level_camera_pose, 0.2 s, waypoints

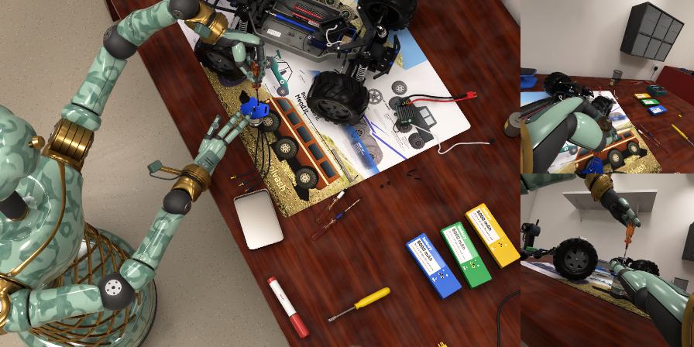R -128 1668 731, 1 69 73, 76 -48 44, 25, tips 46 87 63, 22 120 81, 3 129 84. L -33 1482 772, 26 56 -79, -90 -15 -40, 0, tips 13 -35 103, 15 -42 103, 6 -39 51. Camera 2443, -2 93 36, 100 2 0
R468917433501569573576452544025t500500500i500500500m500500500 L492871443526556421410485460000t500500500i500500500m500500500

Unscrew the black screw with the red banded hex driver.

R468917433501569573576452544024m499497503 L492871443539555426418485445000t504469481i505525484m500501501
